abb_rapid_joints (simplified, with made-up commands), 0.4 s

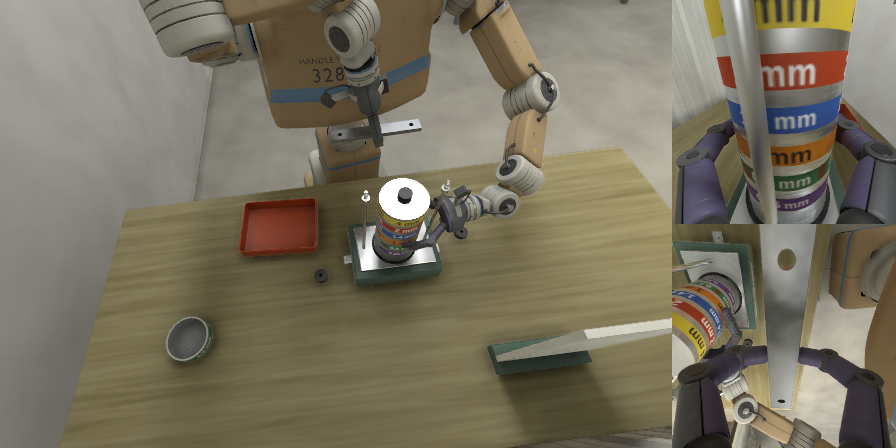R joints 124 3 -85 118 -68 23 43, 251 1 289, 3 21 -98, -99 16 0, 23, tips 0 -21 130, 0 18 130. L joints 51 28 -69 70 -31 48 125, 419 8 168, -5 -100 0, -100 5 0, 91, tips 0 56 146, 0 -52 147. Torso joints 467. Base. Camera 720 -190 774, -49 8 -87, 27 96 -6
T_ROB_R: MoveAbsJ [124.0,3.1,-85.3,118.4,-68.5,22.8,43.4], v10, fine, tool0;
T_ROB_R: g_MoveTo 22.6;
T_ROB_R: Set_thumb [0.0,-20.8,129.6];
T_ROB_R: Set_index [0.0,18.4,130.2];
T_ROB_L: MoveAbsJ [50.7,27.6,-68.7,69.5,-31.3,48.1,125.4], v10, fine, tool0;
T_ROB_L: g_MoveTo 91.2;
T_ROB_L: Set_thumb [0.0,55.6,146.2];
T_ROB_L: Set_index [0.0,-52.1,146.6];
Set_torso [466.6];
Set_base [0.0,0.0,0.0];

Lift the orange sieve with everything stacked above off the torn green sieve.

T_ROB_R: MoveAbsJ [112.7,-0.7,-94.3,122.5,-65.8,6.6,45.2], v300, fine, tool0;
T_ROB_R: g_MoveTo 7.8;
T_ROB_R: Set_thumb [0.0,-14.7,126.9];
T_ROB_R: Set_index [0.0,6.9,124.9];
T_ROB_L: MoveAbsJ [51.1,29.4,-66.0,74.3,-32.5,45.4,128.0], v60, fine, tool0;
T_ROB_L: g_MoveTo 76.4;
T_ROB_L: Set_thumb [0.0,17.9,141.7];
T_ROB_L: Set_index [0.0,3.0,131.6];
Set_base [0.0,-0.1,0.0];
